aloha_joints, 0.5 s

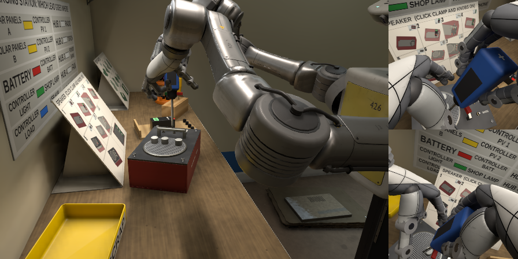R joints 86 65 -45 118 81 -88 77, 625 -157 1138, 0 25 -97, 100 0 0, 35, tips 15 26 134, 24 77 135, 7 78 135, -12 77 132. L joints 89 33 -48 97 85 -78 88, 620 -125 1094, -38 -53 -76, -93 22 30, 104, tips 9 10 133, 26 -112 135, 7 -113 135, -11 -44 71. Torso joints 580. Base. Camera 615 645 1271, -7 -93 -36, -100 6 2
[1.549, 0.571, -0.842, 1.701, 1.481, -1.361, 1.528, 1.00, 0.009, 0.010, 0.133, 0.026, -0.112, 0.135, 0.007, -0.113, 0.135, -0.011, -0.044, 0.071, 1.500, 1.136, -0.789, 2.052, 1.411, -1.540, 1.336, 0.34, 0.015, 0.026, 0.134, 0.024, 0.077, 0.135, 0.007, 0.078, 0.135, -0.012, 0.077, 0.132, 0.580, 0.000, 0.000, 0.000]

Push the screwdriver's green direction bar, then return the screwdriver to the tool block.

[1.534, 0.611, -0.823, 1.730, 1.500, -1.371, 1.517, 1.00, 0.009, 0.010, 0.133, 0.026, -0.112, 0.135, 0.007, -0.113, 0.135, -0.011, -0.044, 0.071, 1.503, 1.135, -0.789, 2.052, 1.412, -1.542, 1.337, 0.20, 0.021, 0.070, 0.115, 0.023, 0.050, 0.127, 0.006, 0.064, 0.130, -0.011, 0.070, 0.129, 0.580, 0.000, 0.000, 0.000]
